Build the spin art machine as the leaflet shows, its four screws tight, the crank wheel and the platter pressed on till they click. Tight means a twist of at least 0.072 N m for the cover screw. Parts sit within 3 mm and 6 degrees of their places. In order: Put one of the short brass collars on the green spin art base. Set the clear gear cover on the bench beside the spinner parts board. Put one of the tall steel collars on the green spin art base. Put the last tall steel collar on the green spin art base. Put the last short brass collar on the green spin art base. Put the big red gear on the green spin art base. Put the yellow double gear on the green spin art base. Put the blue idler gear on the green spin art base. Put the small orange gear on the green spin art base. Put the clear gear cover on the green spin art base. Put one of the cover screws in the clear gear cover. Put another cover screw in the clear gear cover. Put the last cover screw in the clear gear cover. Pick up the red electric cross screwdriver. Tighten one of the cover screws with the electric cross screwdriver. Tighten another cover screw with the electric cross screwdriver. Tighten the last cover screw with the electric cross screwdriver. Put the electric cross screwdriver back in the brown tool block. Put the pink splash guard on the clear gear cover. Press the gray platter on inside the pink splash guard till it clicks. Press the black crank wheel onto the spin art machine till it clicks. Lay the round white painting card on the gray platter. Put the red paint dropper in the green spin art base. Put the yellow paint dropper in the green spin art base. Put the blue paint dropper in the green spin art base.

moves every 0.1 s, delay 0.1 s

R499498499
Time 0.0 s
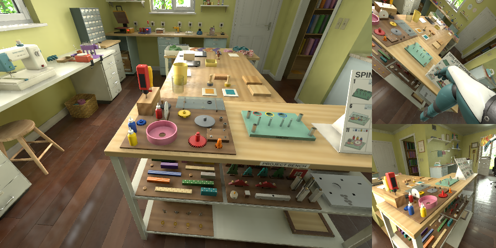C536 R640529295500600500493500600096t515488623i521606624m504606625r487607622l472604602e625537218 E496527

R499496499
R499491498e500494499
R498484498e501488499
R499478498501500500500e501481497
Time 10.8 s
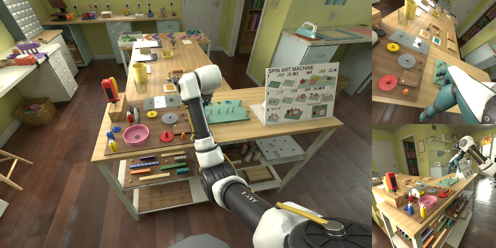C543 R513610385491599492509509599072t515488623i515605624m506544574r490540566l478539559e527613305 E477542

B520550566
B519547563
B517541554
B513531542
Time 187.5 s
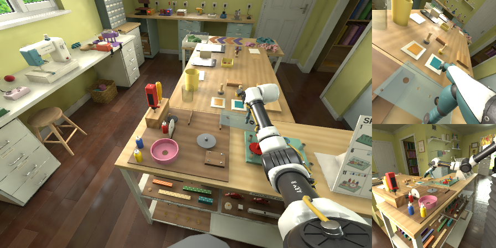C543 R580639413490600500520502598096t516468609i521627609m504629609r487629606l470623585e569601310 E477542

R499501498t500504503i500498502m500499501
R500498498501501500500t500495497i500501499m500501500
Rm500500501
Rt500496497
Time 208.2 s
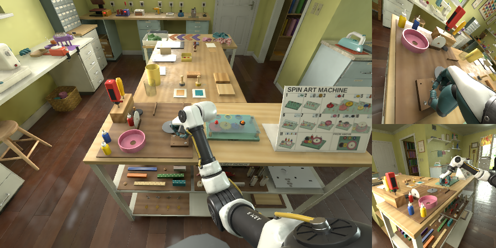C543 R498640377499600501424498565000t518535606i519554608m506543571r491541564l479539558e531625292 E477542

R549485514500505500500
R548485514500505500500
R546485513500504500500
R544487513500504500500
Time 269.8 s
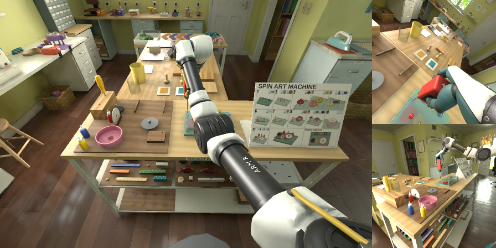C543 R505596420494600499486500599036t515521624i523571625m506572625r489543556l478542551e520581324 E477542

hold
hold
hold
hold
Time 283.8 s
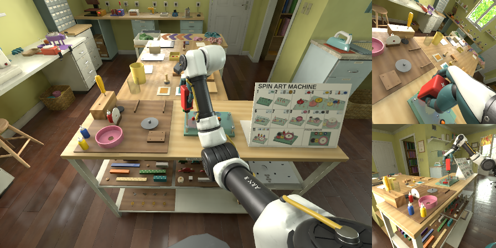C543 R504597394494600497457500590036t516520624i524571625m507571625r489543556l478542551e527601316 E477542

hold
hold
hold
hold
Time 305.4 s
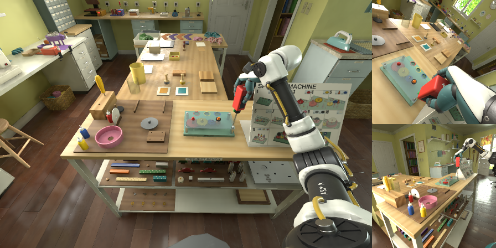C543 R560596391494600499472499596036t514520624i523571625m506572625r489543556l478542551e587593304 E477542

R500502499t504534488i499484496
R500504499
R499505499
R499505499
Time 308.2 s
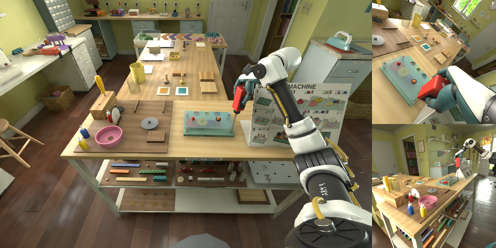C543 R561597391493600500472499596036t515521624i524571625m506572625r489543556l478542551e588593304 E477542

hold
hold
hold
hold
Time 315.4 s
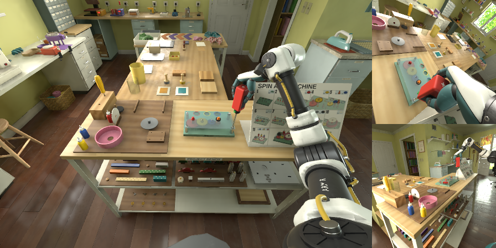C543 R560596391494600497444500583036t515521624i524571626m507572625r490543556l478542551e587590306 E477542

R500479517501509500500
R500487529501516500500
R500492537500519500500
R500493538500520500500
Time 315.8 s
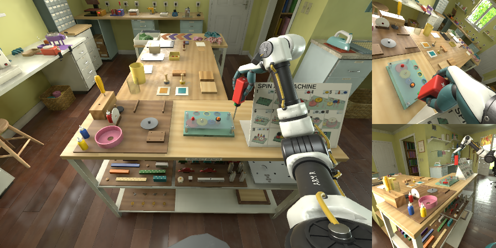C543 R561590399493600498455499589036t514521624i524571625m507572625r490543556l478542551e577588314 E477542

R500493536501520500500
R501494532501519499500
R500502520501512499500
R499511509501505499500
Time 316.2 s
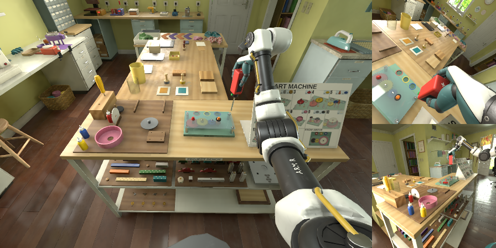C543 R561589414492600499482499598036t514521624i524571625m507572625r490543556l478542551e561582323 E477542

R500510502
Rt504534488m499483494
R500497498
hold
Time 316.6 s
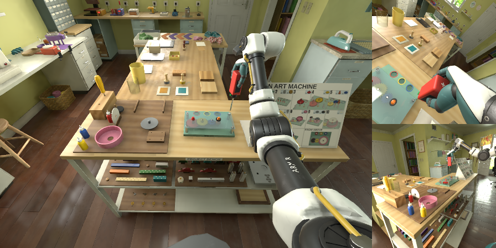C543 R562593417493600500486499599036t514521624i524571625m507572625r490543556l478542551e559582323 E477542

R499497498
hold
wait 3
R499495497
hold
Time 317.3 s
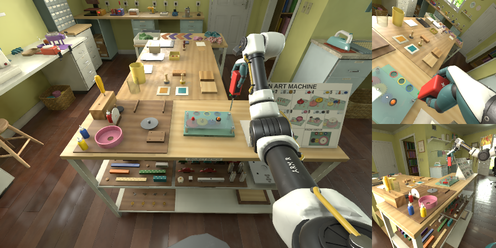C543 R561593417493600500486499599036t514521624i524571625m507572625r490543556l478542551e559582323 E477542

hold
hold
R500503497t505534488
R501509497500500501500
R500510497
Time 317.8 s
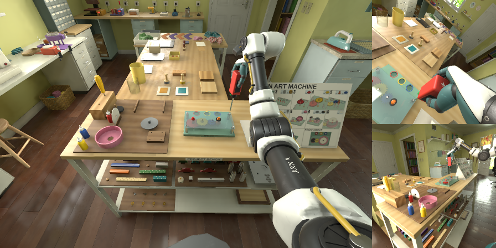C543 R562593417493600500486499599036t515521624i524571625m507572625r490543556l478542551e559583323 E477542

R500505498
R499502498
R499501497
R499501497
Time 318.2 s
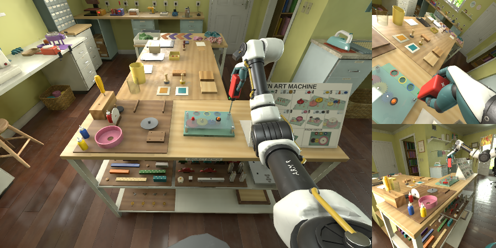C543 R562597417492600500486499599036t516521624i524571625m507572625r490543556l478542551e560585322 E477542

hold
R500502499
hold
R500503498
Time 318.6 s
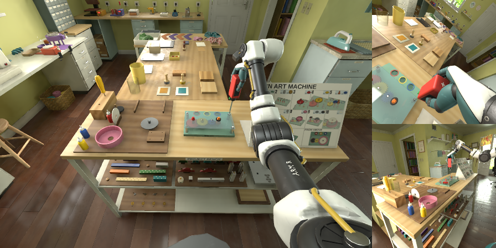C543 R562597417492600501486498599036t515521624i524571625m507572625r490543556l478542551e561586322 E477542

R500504498
hold
hold
hold
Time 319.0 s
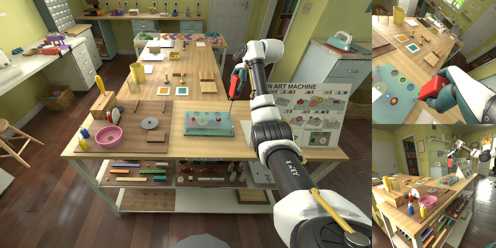C543 R562597417492600501485498599036t512521624i525570625m507573625r490543556l478542551e561585323 E477542

Rt510535488i497485496
hold
Rt512535488
hold
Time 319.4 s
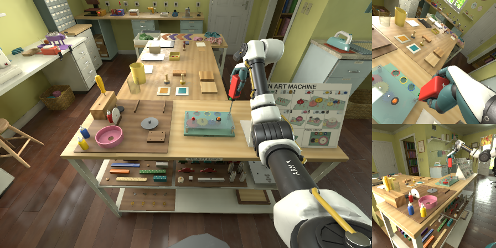C543 R562597417491600500484499599035t510520624i525569625m508573625r490544556l478542551e561585323 E477542

R501504499500503499500t514535488
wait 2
R501501499t515536488m497482494
R501499499
Rt516536488
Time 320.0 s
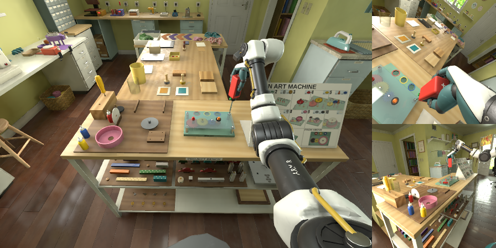C543 R562597417491600500484499599036t510520624i524569625m508573625r490544556l478542551e561585323 E477542

R501499498
Rt517536487
hold
hold
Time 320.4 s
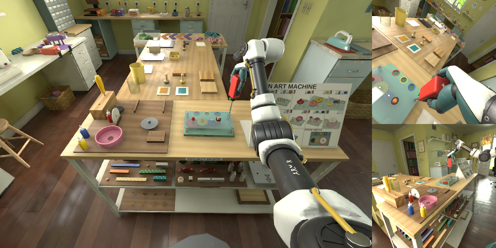C543 R562597417491600500484499599036t511520624i524569625m508573625r490544556l478542551e561585322 E477542

R501498498500498499500
R500496499500493499500t518536487i497485496
R500495499500491499500
R499495499501491500500
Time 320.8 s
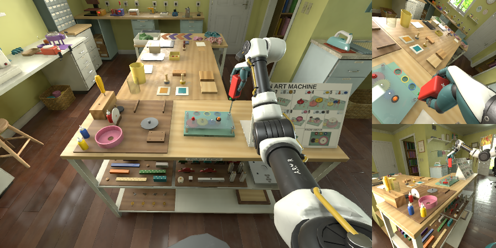C543 R562597417492600499475499597036t514520624i524570625m507573625r490543556l478542551e561584323 E477542

R499495498501493500500
R499494498500495500500
R499495498500497500500
R498495498500498500500
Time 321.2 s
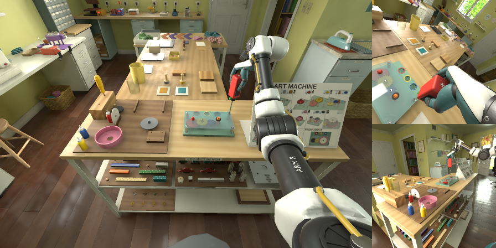C543 R562597416492600498464499593036t518520624i523570626m506571625r490543556l478542551e561581323 E477542

R498495497500498499500
R498495497500499500500t509536487i498483495m499485494
R499494497500500500500
Rt507536488
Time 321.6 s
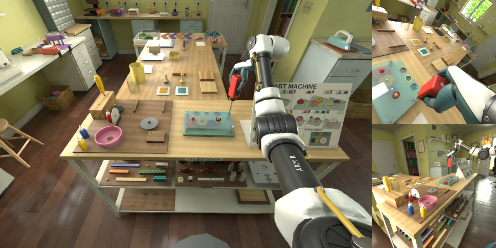C543 R561597416492600498461499592036t519520624i523571626m506571625r490543556l478542551e561580323 E477542

hold
R499493498
Rt506536488
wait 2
R500494497500500500500t505536487
R500494497500499500500
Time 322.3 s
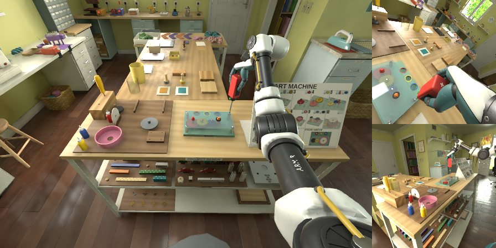C543 R561597416492600498461499592036t519520625i523571626m505571625r490543556l478542551e561580323 E477542

R499494497500499500500
R499494497500499500500
Rt504535487
hold
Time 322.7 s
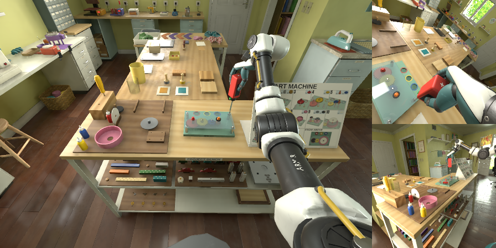C543 R561597416492600498459499591036t519520625i523571626m505571625r490543556l478542551e561579324 E477542

Rt502535488m500486495
hold
hold
R500497497500499500500
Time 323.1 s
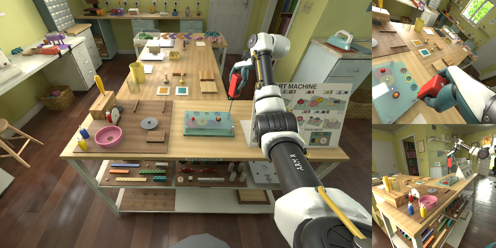C543 R561596416492600498459499591036t519520624i523571626m505571625r490543556l478542551e561579324 E477542

hold
R500499498500498500500t501535488
R499498498
hold
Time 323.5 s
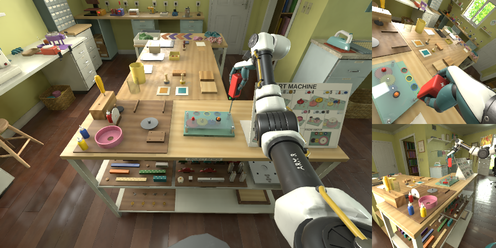C543 R562596417492600498457499590036t518520624i523571626m505571625r490543556l478542551e561578324 E477542

Rt500535488
hold
hold
R498488497
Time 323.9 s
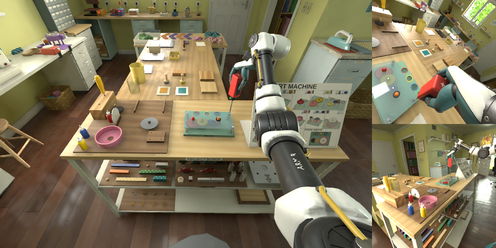C543 R562596417492600498456499590036t517521624i523571626m505572625r490543556l478542551e561578324 E477542

R494480497
R479480496500504500500t500534488
R463487495500509500500
R452492494500512500500
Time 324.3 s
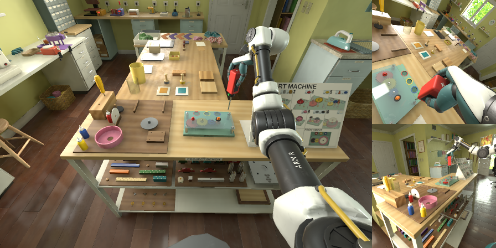C543 R556591416492600498460499592036t515521624i523571626m505572625r490543556l478542551e559577325 E477542

R450493494500513500500
R451494494500512500500m500484494
R452493494500512500500
R452493494500512500500
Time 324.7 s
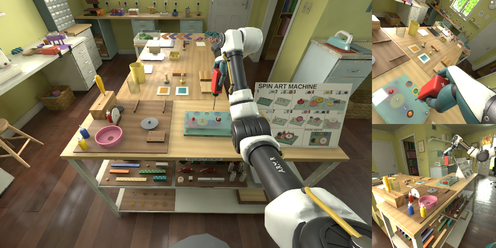C543 R536589415492600500477498597036t514521624i523571626m506572625r490543556l478542551e547584325 E477542

R451493494500513500500
R450493494500512499500
R454493495500511499500
R470494496500507500500
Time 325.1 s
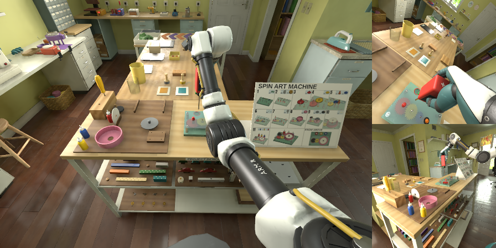C543 R516587413492600501495499600036t514521624i523571626m506572625r490543556l478542551e529586324 E477542

R489497497500503500500
hold
R502497499
hold
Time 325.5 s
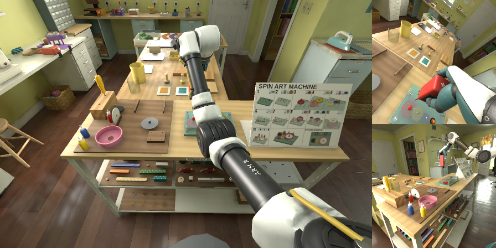C543 R511587413492600501500499600036t514521624i523571626m506572625r490543556l478542551e522585323 E477542

B501502500
B506507501
B513515503
B519524504
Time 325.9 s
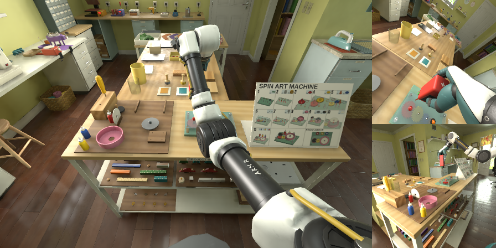C543 R511587413492600501499499600036t514521624i523571626m506572625r490543556l478542551e521585323 E477542

B525531505
B531537506
B536543507
B539548507
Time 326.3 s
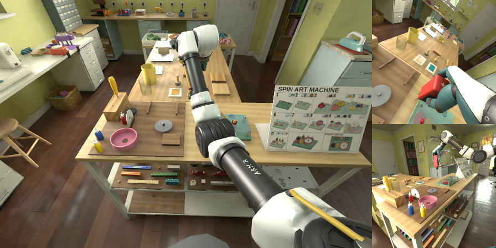C543 R510587413492600501499499600036t514521624i523571626m506572625r490543556l478542551e524584322 E477542

B540550508
B542552509
B542552509
B542552508
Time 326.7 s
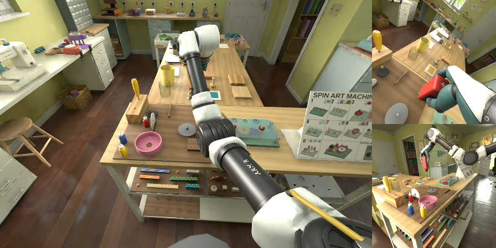C543 R511587413492600501499499600036t514521624i523571626m506572625r490543556l478542551e526584322 E477542

Rt504534488 B541550508
B538547508
B535543507
B529536506
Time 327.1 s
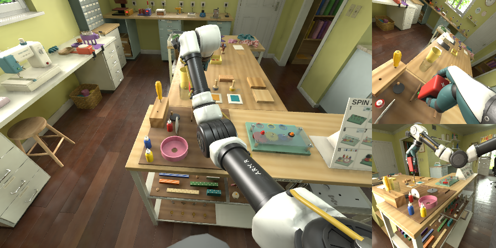C543 R512587413492600501499499600036t514521624i523571626m506572625r490543556l478542551e526585322 E477542

B524529505
B518522503
B512514502
hold
